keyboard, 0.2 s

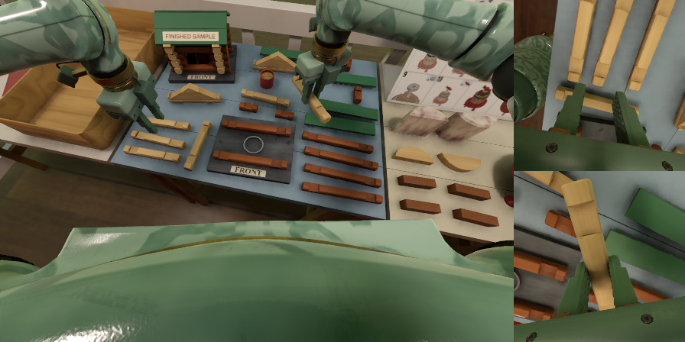R 148 375 380, 1 100 0, 91 -1 42, 23. L -252 359 282, 0 100 0, 17 0 98, 33. Base. Camera 1323, 0 92 39, 100 0 0

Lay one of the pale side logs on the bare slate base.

R> a21 f5 s28 e8 x23
